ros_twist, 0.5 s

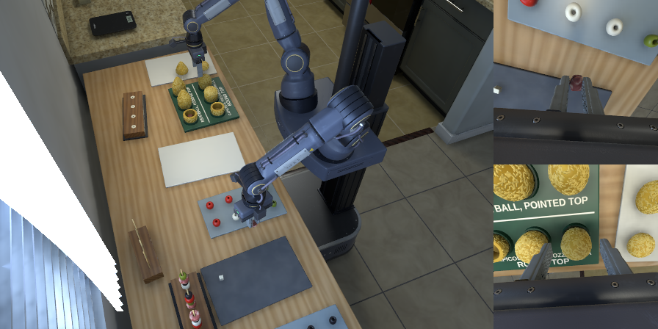R 412 -414 122, 0 0 -100, -1 -100 0, 66. L 468 355 98, 0 0 -100, -98 -21 0, 18. Base. Camera 721 954 1191, -23 -58 -78, -93 37 0

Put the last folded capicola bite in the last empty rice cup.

right_twist: {linear: {x: 0.043, y: -0.156, z: -0.023}, angular: {x: 0.01, y: 0.01, z: 0.00}}
right_gripper: {position: 0.066}
left_twist: {linear: {x: -0.033, y: -0.241, z: 0.017}, angular: {x: 0.00, y: 0.00, z: -0.11}}
left_gripper: {position: 0.016}
cmd_vel: {linear: {x: 0.000, y: 0.000}, angular: {z: 0.000}}
